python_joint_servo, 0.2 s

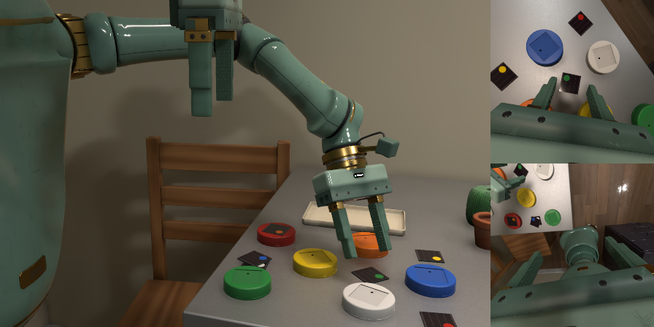R joints 129 14 -91 99 -98 111 -130, 412 -1 287, 0 0 -100, 0 -100 0, 110. L joints 109 36 -122 87 119 -40 173, 612 150 45, 27 -42 -87, -84 -54 0, 54. Torso joints 253. Camera 528 -531 357, -14 95 -27, 99 15 0
right.servo_j([2.260, 0.237, -1.589, 1.736, -1.713, 1.936, -2.272])
right.gripper.move(0.110)
left.servo_j([1.904, 0.631, -2.129, 1.513, 2.069, -0.693, 3.018])
left.gripper.move(0.054)
torso.move(0.253)

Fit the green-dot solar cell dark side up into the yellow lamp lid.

left.servo_j([1.863, 0.617, -2.131, 1.485, 2.046, -0.661, 3.010])
